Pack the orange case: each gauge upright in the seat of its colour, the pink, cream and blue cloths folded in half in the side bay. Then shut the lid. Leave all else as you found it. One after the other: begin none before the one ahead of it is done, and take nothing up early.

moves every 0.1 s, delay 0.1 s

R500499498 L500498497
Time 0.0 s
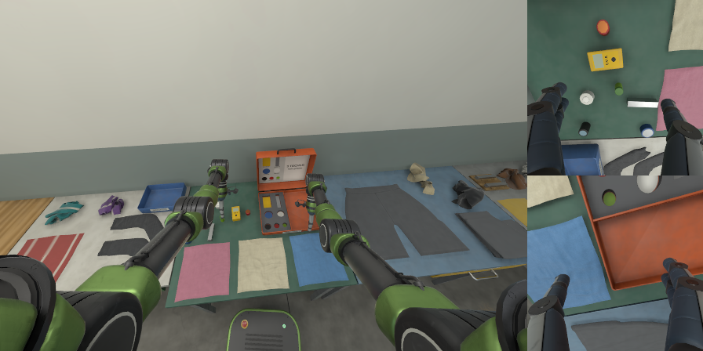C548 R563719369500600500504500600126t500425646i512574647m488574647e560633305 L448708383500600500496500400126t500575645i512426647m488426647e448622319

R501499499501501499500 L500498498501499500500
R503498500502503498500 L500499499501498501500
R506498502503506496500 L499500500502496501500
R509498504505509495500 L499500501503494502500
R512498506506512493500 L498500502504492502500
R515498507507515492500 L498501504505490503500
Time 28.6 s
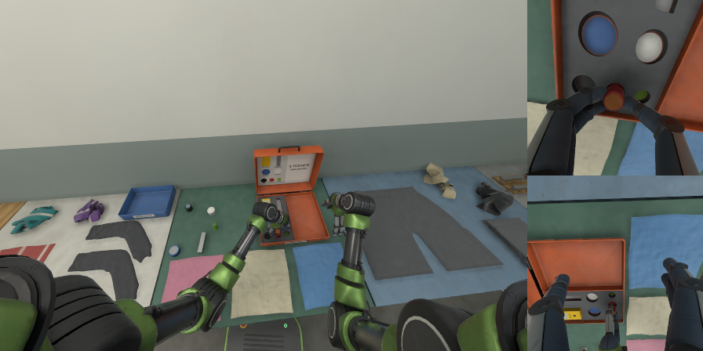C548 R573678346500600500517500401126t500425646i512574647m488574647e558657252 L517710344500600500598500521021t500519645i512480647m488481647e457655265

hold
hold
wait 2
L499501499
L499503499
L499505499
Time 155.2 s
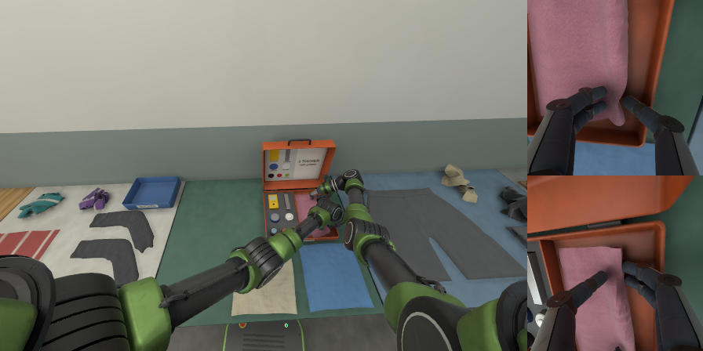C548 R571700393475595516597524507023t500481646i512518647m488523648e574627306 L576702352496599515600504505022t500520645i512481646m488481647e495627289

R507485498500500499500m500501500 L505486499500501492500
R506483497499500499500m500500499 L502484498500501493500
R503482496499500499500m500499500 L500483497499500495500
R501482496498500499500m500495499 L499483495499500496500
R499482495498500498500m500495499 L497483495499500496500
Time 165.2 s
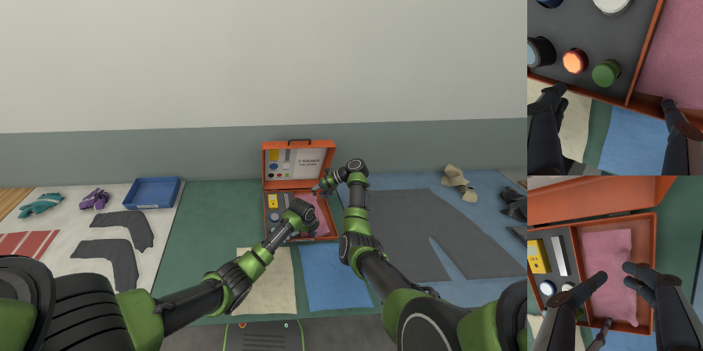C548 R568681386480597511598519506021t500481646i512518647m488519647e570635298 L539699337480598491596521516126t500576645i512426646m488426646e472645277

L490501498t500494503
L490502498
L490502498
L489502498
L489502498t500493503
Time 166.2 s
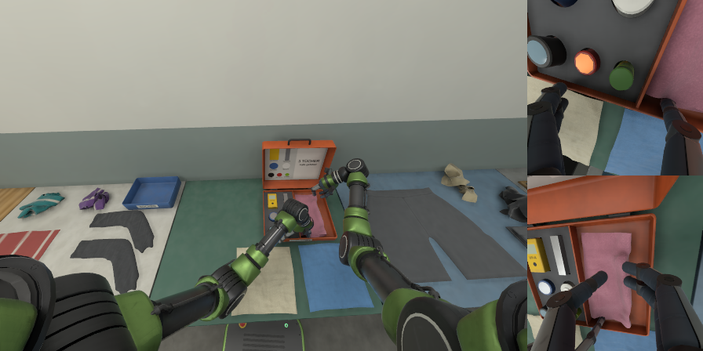C548 R568681386480597511598519506021t500481646i512518647m488519647e570635298 L533699337481598491597521516126t500575646i512426646m488426646e468647275

hold
hold
Lt500495502
hold
hold
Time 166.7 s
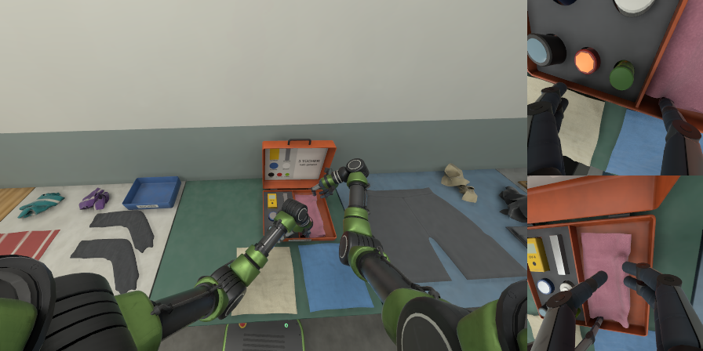C548 R568681386480597511598519506021t500481646i512518647m488519647e570635298 L533699337481598491597521516126t500573646i512426646m488426646e468647275

Lt500497501
L497502498
Lt500498501
hold
Lt500499500
hold
Lt500499500
Lt500500501
Lt500501500
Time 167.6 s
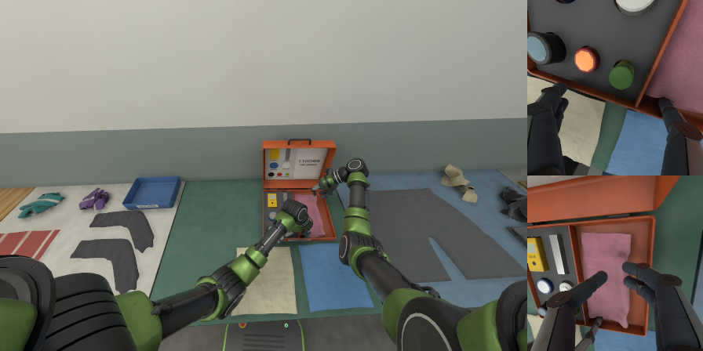C548 R569681386480597511598519506021t500481646i512518647m488519647e570635298 L533699337480598491596521516126t500573646i512426646m488426646e468647275

hold
hold
hold
Lt500501500
hold
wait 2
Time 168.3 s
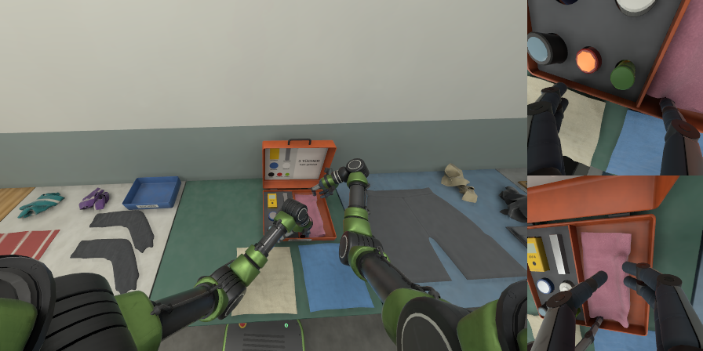C548 R569681386480597511598519506021t500481646i512518647m488519647e571635298 L532699337480598491596521516126t500575646i512426646m488426646e468647275

hold
Lt500500499
hold
hold
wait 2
Lt500499501
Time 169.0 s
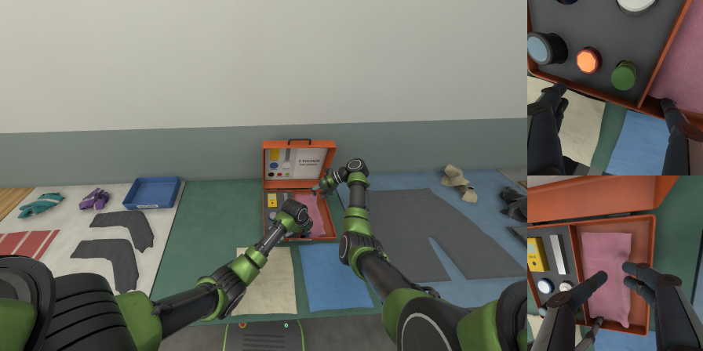C548 R568681386480597511598519506021t500481646i512518647m488519647e570635298 L532699337480598491596521516126t500576645i512426646m488426646e468647275

hold
hold
Lt500498501
hold
hold
Lt500498501
hold
hold
L498502498
Lt500498501
hold
hold
hold
Lt500497501
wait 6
Rt500499500 Lt500499501
R500499497500500499500t500491500i500509500m500508500
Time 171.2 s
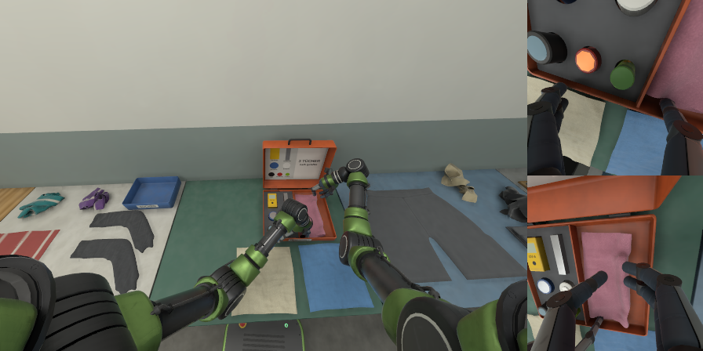C548 R568681386480597511598519506021t500481646i512518647m488519647e570635298 L533699337480598491596521516126t500574646i512426646m488426646e468647275

R501499494500500498500t500483500i500517500m500517500
R503499489500501497500t500476500i500524500m500524500
R505499485500501496500t500474500i500527500m500527500
R506500483499501495500t500473499i500528499m500528499
R507499482500501495500t500474500i500528499m500528499
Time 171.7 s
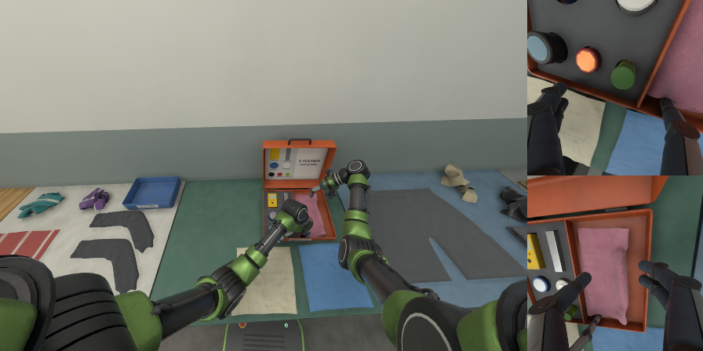C548 R570681382484598511599515505083t500449646i512549647m488550648e570637295 L533699337481598491596521516126t500575646i512426646m488426646e468647275

R506500482500501495500t500476499i500520500m500520500
R506499482500501495500
R505500482499500495500i500508499m500508499
R505499482499500495500
R505500482499500495500
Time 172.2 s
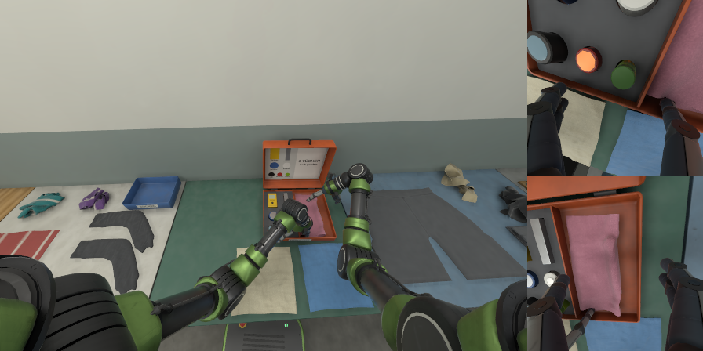C548 R573681377490599511599509504126t500425645i512571647m488572647e569640290 L533699337481598491596521516126t500575646i512426646m488426646e468647275

R505500482500501495500i500502500 Lt500499500
R504500482500501495500
R504500482500501495500
R503500481499501495500
R503500481499501495500
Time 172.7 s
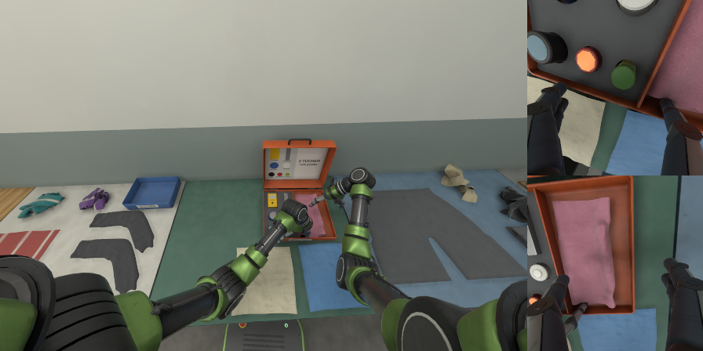C548 R575682370497599511600502503126t500425645i512574646m488574646e567644285 L532699337480598491596521516126t500575645i512426646m488426646e468647275

R503501481499501495500
R502501481499500495500
R502501481499500495500
R502501481499501495500
R502502482500501495500
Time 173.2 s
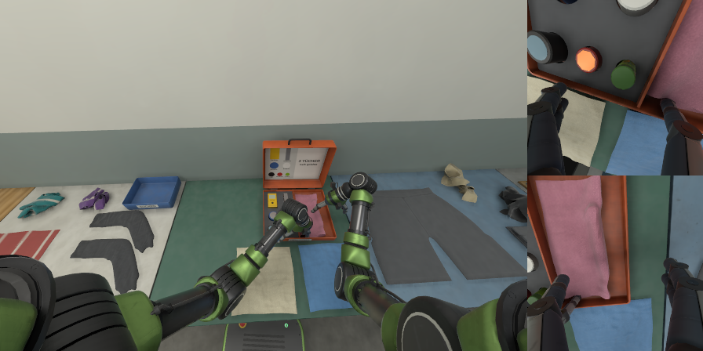C548 R577682362505599509600495502126t500425645i512574647m488574646e565648278 L533699337480598491596521516126t500575645i512426646m488426646e468647275

R501503481500501495500
R501503482500501495500
R501504482499501495500
R501504482499501495500 Lt500498501
R501505482499501495500
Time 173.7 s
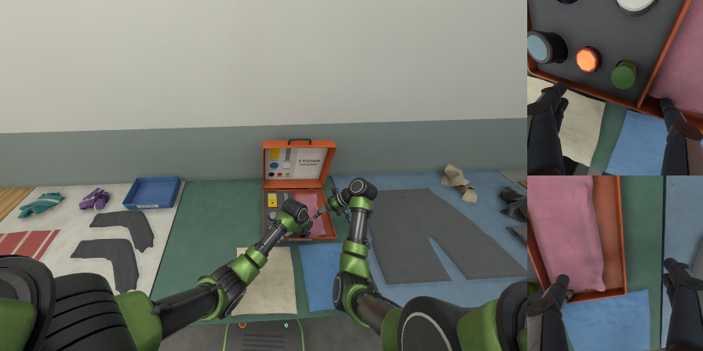C548 R578684356511599509599489501126t500425645i512574647m488574646e563650273 L533699337480598491596521516126t500575645i512426646m488426646e468647275

R501505482500501495500
R500505482500500495500
R500506482499500495500
R499507482499500496500
R499509485499500496500
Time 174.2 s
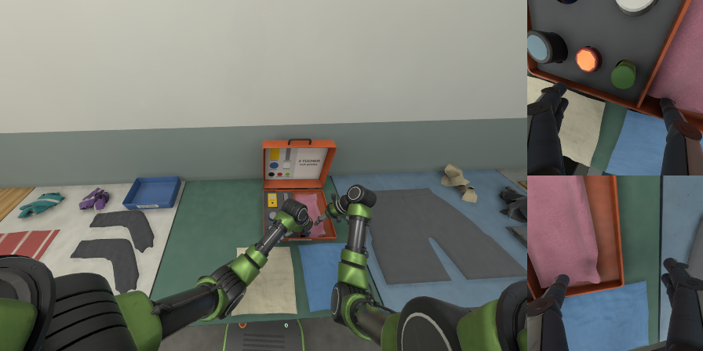C548 R578686349517598508598483500126t500425645i512574647m488574646e560652266 L533699337480598491596521516126t500575645i512426646m488426646e468647275

R497512488
R496513492500500498500
R496512494
R496510496
R497507497
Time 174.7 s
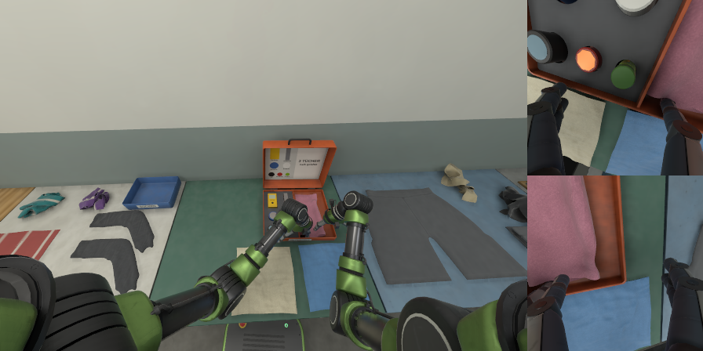C548 R578691345520598508598480500126t500425645i512574647m488574646e559653261 L533699337480598491596521516126t500575645i512426646m488426646e468647275

hold
hold
hold
hold
hold
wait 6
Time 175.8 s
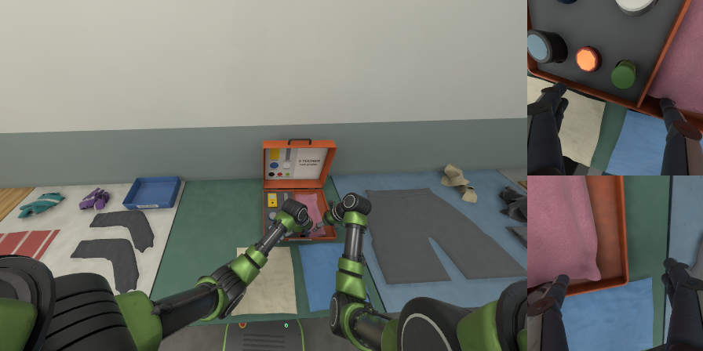C548 R577692345520598508598480500126t500425645i512574647m488574646e558653260 L533699337480598491596521516126t500575646i512426646m488426646e468647275

R499501500
R499504500
R499507500
R499509500
R498510499
R498511499 Lt500499501
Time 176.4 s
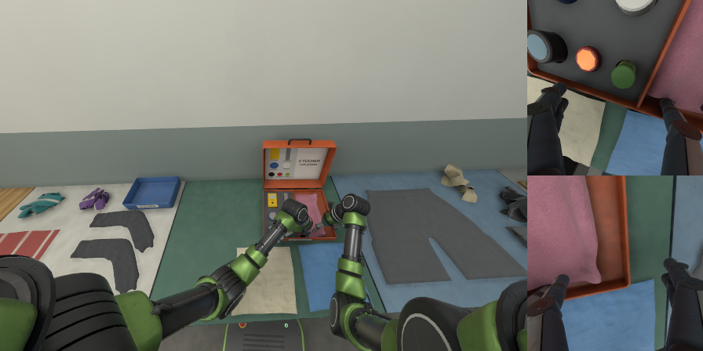C548 R577695345520598508598480500126t500425645i512574647m488574646e558654260 L533699337480598491596521516126t500575646i512426646m488426646e468647275

R498511500
R499509500
R499506500
hold
R499502499
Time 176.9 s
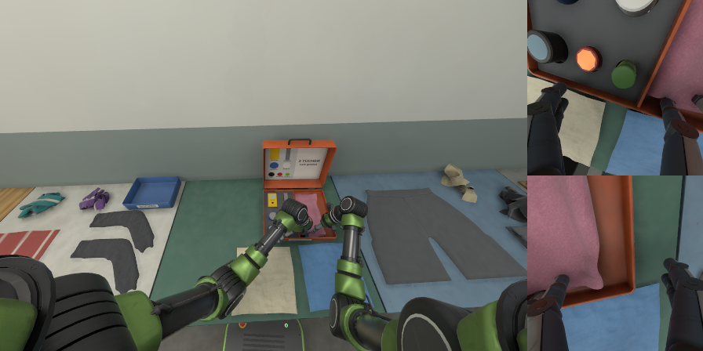C547 R578698346520598508598480501126t500425645i512574647m488574646e560653259 L534699337481598491596521518126t500575646i512426646m488426646e471647275

Lt500498500
R500501499
Rt500500501
R500500499
Rt500500501
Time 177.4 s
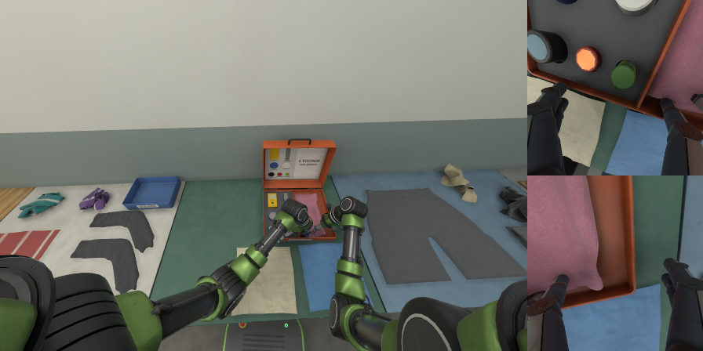C548 R577699345520598508598480500126t500425645i512574647m488574646e558654259 L533699337480598491596521517126t500575645i512426646m488426646e468647275

R499500499
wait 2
Rt500501500
R500500499
R502500499 Lt500499501
R504500499
R506500500
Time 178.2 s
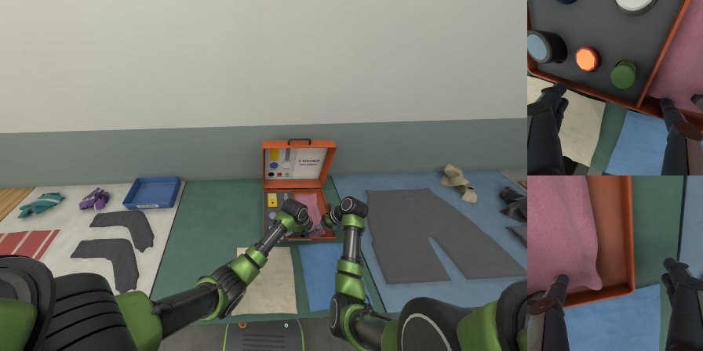C547 R579699346520598508598480501126t500424645i512574647m488574646e561653259 L534699337481598491596521518126t500575645i512426646m488426646e471647275

R506500500
R507500500t500502501
R507500499t500503501
R507500499
R507500499
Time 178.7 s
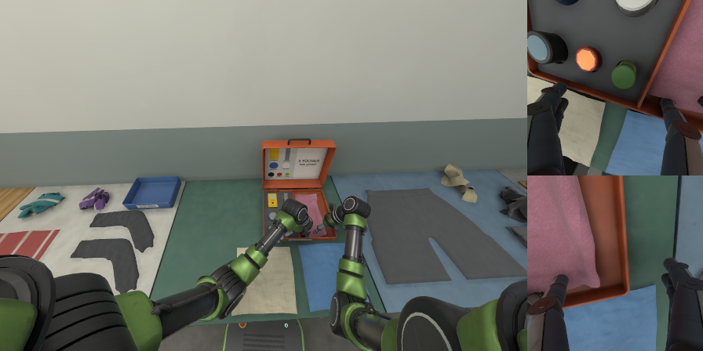C547 R582699346520598508598480501126t500424645i512574647m488574646e561653260 L534699337481598491596521518126t500576645i512426646m488426646e471647275

R506500500t500503501
R507500500
R507500500
R507500500
R507500499 Lt500497501
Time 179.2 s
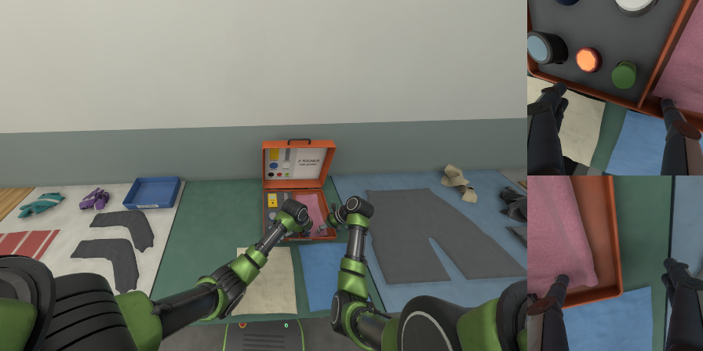C547 R584699346519598508598480501126t500425645i512574647m488574646e562653261 L534699337481598491596521518126t500576645i512426646m488426646e471647275

R507500499
R506499499
R506500500
R506500500
R506500500t500502501 Lt500497501
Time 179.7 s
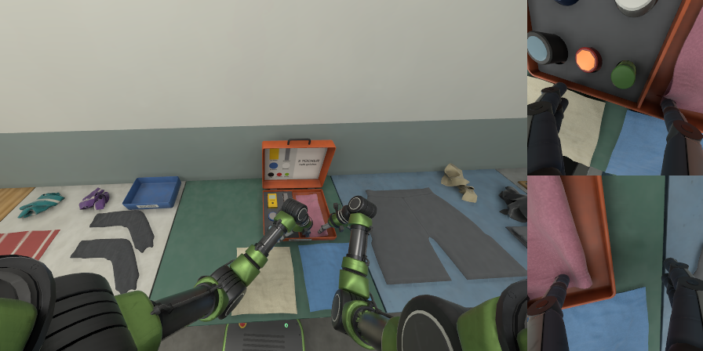C548 R585699346520598508598480500126t500425645i512574647m488574646e560653262 L533699337480598491596521517126t500576645i512426646m488426646e468647275

hold
hold
R501500499t500503502
hold
hold
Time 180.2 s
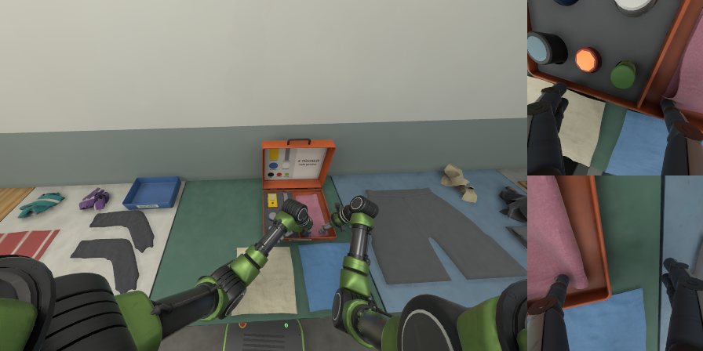C548 R586699346520598508598480500126t500424646i512574647m488574646e561653262 L533699337480598491596521517126t500576645i512426646m488426646e468647275

Lt500496502
hold
hold
hold
Rt500504501
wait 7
Rt500502500
Rt500501500
hold
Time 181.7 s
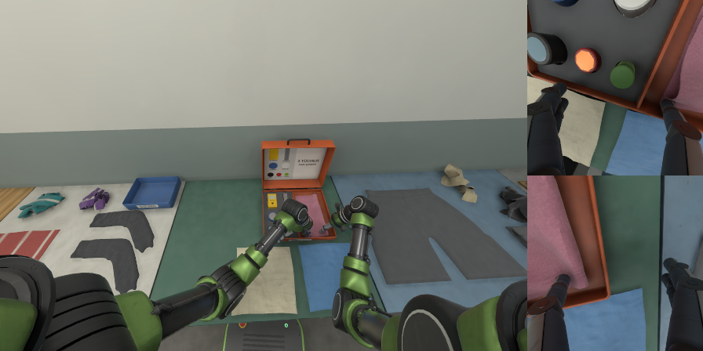C548 R587699346520598508598480500126t500426645i512574647m488574646e561653262 L533699337481598491596521517126t500575646i512426646m488426646e468647275

Rt500501501
Lt500497501
Rt500501501
hold
Lt500498501
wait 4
Lt500499500
hold
hold
hold
Lt500499501
hold
hold
hold
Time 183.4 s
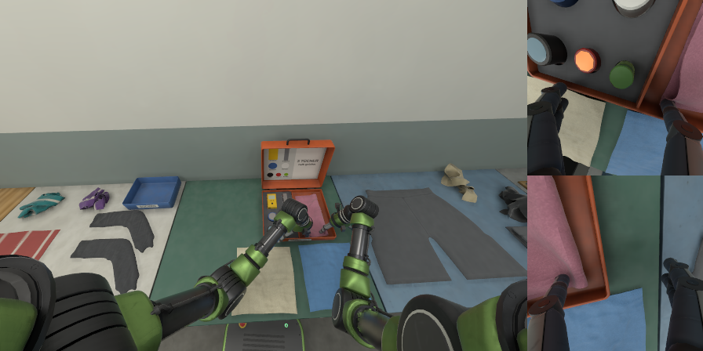C547 R588699346520598508598480501126t500425646i512574647m488574646e563653262 L534699337481598491596521518126t500575646i512426646m488426646e471647275

hold
Lt500499500
R499500499t500501500
hold
hold
hold
Lt500500501
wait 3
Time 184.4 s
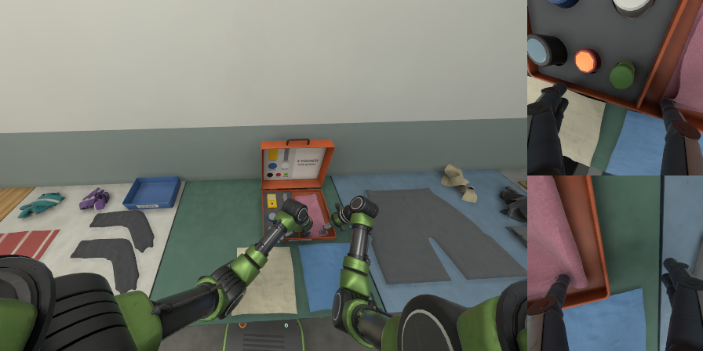C547 R588699346520598508598480501126t500425645i512574647m488574646e563653262 L534699337481598491596521518126t500575646i512426646m488426646e471647275

hold
Rt500500501 Lt500499500
hold
Rt500499500
hold
R499498499 L498499498t500499499
R499495499 L498496498
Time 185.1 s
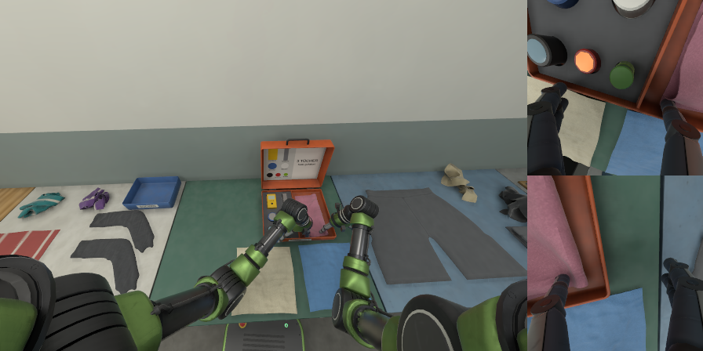C548 R587699346520598508598480500126t500425646i512574647m488574646e561653262 L532699337480598491596521517126t500575646i512426646m488426646e468647275

R499491499 L497490498
R499486499501500499500 L497484498
R499483499502500500500 L497480497t500500501
R499482499502501500500 L496480496
R499482499503501501500 L496480494t500501500
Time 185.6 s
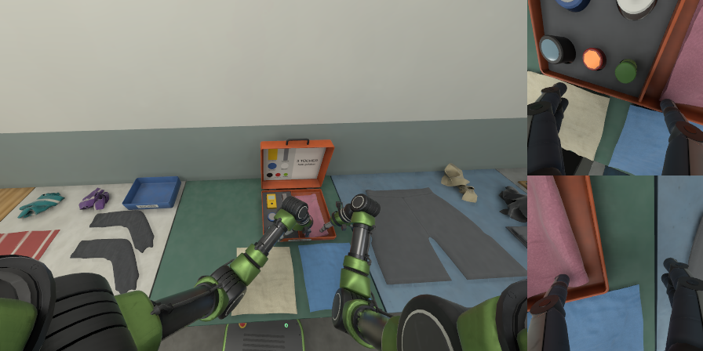C548 R586695346520598509598480500126t500425646i512574647m488574646e560653262 L532694336479597491596522516126t500575645i512426646m488426646e468647275

R498482499503502501500 L495481493
R495482500503502502500 L495482491501501499500
R492483500503502501500 L493483490502502498500
R490484501503503501500 L492484488504503497500
R488485501504503501500 L491485487505503496500
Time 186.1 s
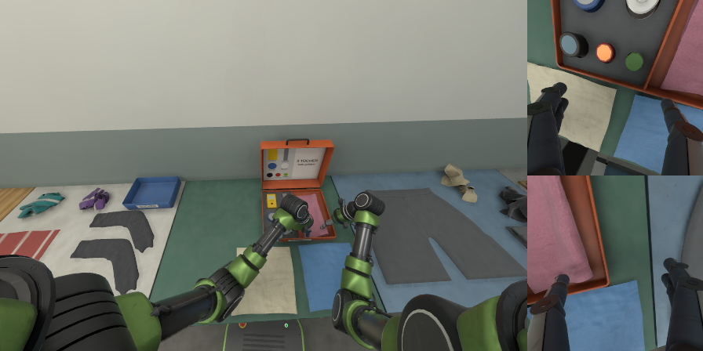C548 R585688346519597512598482496126t500425646i512574647m488574646e560653261 L530687333481598493597520515126t500575645i512426646m488426646e466648273

R488487501 L492488488505503496500
R490490500503502501500 L493490490504502496500
R494494500 L495494493503502498500
hold
R498498500
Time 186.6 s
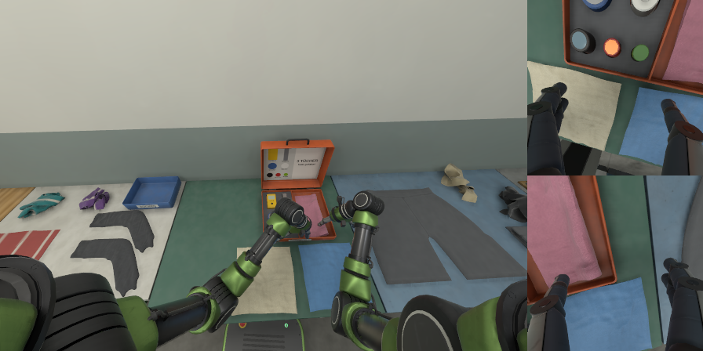C547 R583684347518597515598483494126t500425646i512574647m488574646e562653260 L529683330485599498598515514126t500575645i512426646m488426646e465651267

hold
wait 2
R496499497500500501500t500509500i500491500m500491500 L497499496500500499500t500490500i500509500m500509500
R493499496t500512500i500488500m500487500 L493499491t500487500i500513500m500513500
R489498493499499502500i500489500m500488500 L488500485500501498500t500488500i500512500m500512500
R484497491t500510499i500489500m500489500 L483500479500501498500t500488500i500511500m500511500
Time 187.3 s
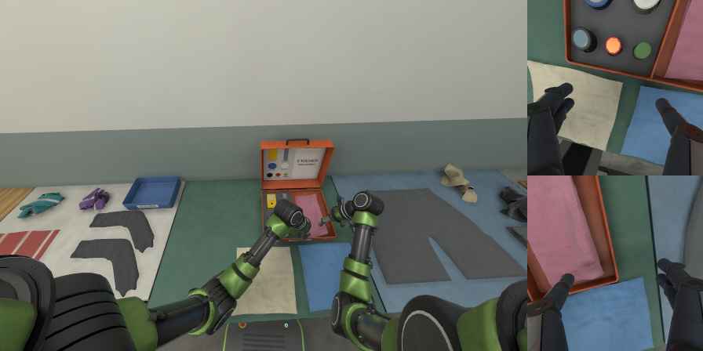C548 R581684346517597515598484493112t500434646i512564647m488563647e559653260 L526683329485599499598515512111t500565645i512437647m488436647e461651267

R478497487498499502500t500510500i500489500m500488500 L478501472500502497500t500488500i500512500m500512500
R472497485498499503500t500511500i500489500m500488500 L475501467500502497500t500488500i500512500m500512500
R467498483497499504500t500511500i500489500m500488500 L473502463500502497500t500488500i500512500m500511500
R462498482497498504500t500511500i500489500m500495500 L473502462500502497500t500499500i500501500m500501500
R460498482497498504500t500509500i500496500m500495500 L474503462500503497500t500492500i500505500m500505500
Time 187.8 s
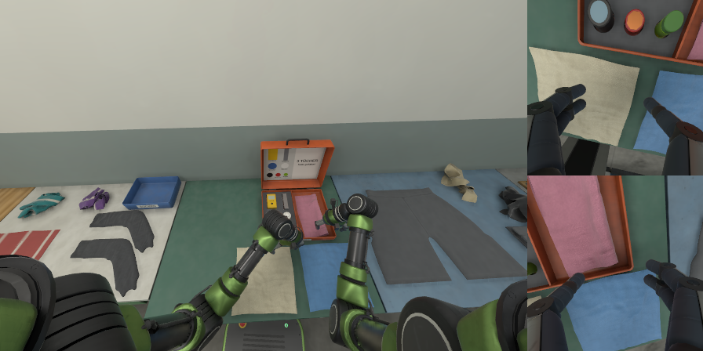C548 R570683341513598512599488495078t500451646i512547647m488546647e556654255 L517684316489599499599511510078t500548646i512453647m488452647e450655255

R458498482497498504500t500504500i500496500m500496500 L475503463500503496500t500497500m500503500
R458499482497499504500m500497500 L478504465t500495500i500505500m500505500
R457500482497499503500t500509499i500491499m500492500 L480504467500502497500i500501500m500501500
R457501482497499503500t500503500i500498500m500498500 L483504469500502498500t500489499i500508500m500508500
R457501483498499503500t500511498i500492499m500492499 L486505471500502498500t500499500i500502500m500503500
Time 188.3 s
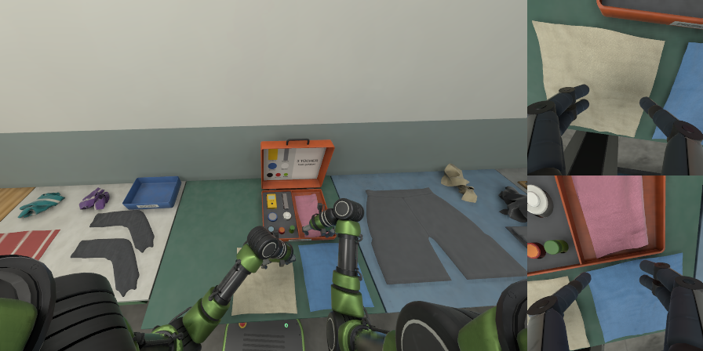C547 R555683334508599509600492499062t500460645i512540646m488540647e556655249 L511685303494600500600506507067t500542645i512457647m488456647e441655241

R457502483498499503500t500497500i500502500m500502500 L487505473500502498500
R457503483498499503500t500496500 L488505475m500499500
R456504484497499503500 L489505476500501498500
R456505484497499503500 L490506477500501498500t500501500
R456505485 L491506478500502498500
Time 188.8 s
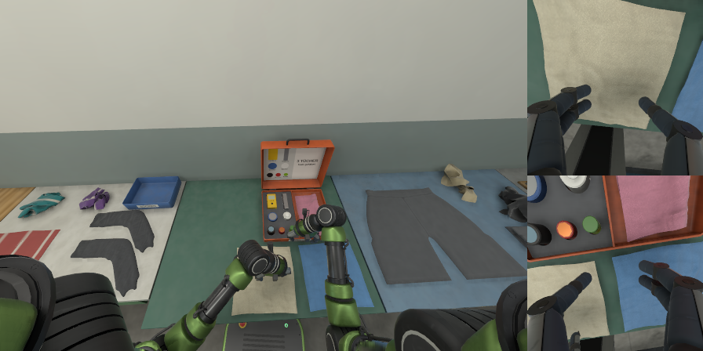C547 R540684328505600506600495500066t500458645i512541646m488541647e556655244 L507687294496600500600504506066t500542646i512459647m488459647e434654235

R457506484498499502500i500501500 L491506478
R457506485498499502500 L491507479500502498500
R457507485498499503500 L491507479
R456508486498499503500 L492508480500501498500
R456509486498499503500 L493508480
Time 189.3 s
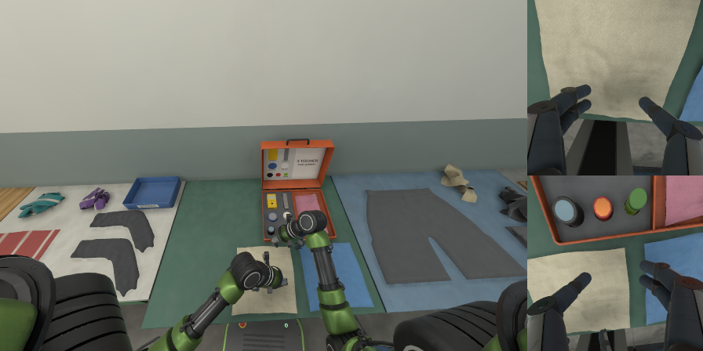C547 R521687322502600502600498501067t500457645i512542646m488541647e556655241 L503690285499600500600501503067t500543646i512459647m488459647e424651227

R457511488498499502500 L493510481
R458514491 L494512483500501499500
R462516494 L494514485
R467518496 L495514487
R475518498 L497513490
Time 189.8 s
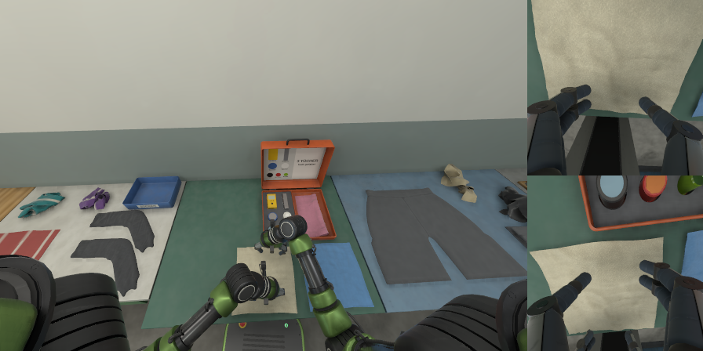C547 R505693319501600500600499502067t500457645i512542646m488541647e556655242 L501695279500600500600500502067t500543646i512459647m488459647e418648224

R481518499500500501500 L498512493
R488516499 L499510495
R493514499 L500508497
L500505498
hold
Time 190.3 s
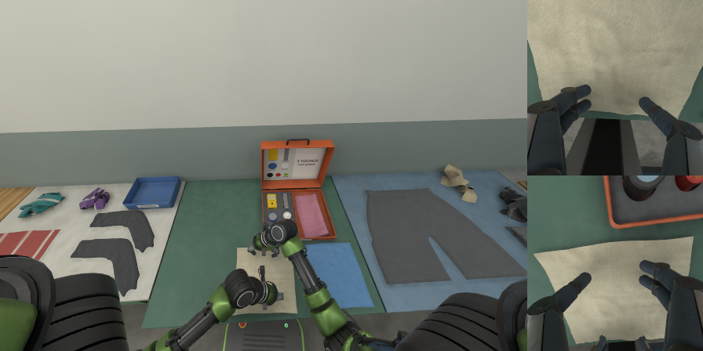C547 R500699319501600500600499502067t500457645i512542646m488541647e556655243 L501699277500600500600500502067t500543646i512459647m488459647e416647223

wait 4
R501500500 L501500500
R502500500
hold
hold
hold
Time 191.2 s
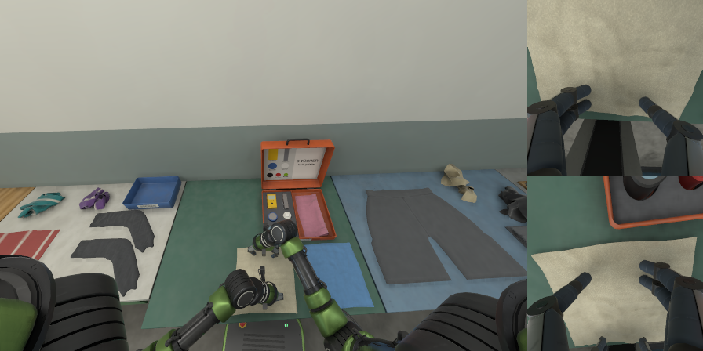C547 R500699319500600500600500502067t500457645i512542646m488541647e556655243 L501699277500600500600500502067t500543646i512459647m488459647e416647223

R500500499
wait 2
R500502499 L501502499
R501506499 L501506499
R501510499 L501510499
R501512500 L501512499500500501500
R501512500 L500512498
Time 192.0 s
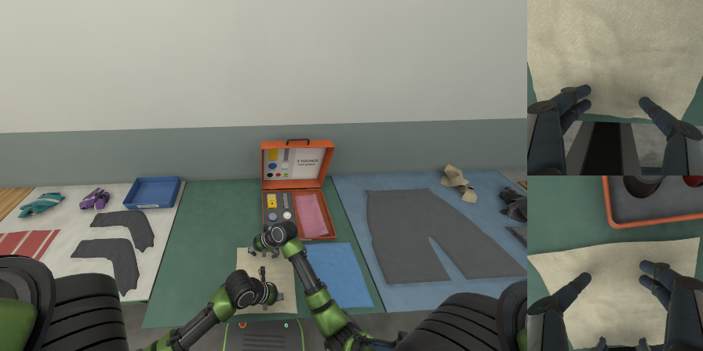C547 R500702319500600500600500502067t500457645i512542646m488541647e556655243 L501702277500600500600500502067t500543646i512459647m488459647e416647223

R501511499 L500511499
R500509499 L500510499
R500507499 L500508499
R500506499 L500507499
R501505499 L500506499t500501500
